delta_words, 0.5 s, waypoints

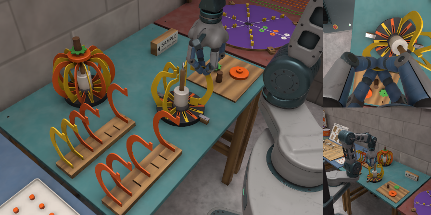R 133 547 756, 0 100 -1, -33 1 94, 5, tips 0 -12 156, 11 0 156, 0 12 156, -11 0 157. Base. Camera 748, 0 69 73, 100 -1 0

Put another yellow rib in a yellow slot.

R left 4 down 19 away 2 tipaway 0 close 5t500509495i484500490m500485491r518499489 B500500500
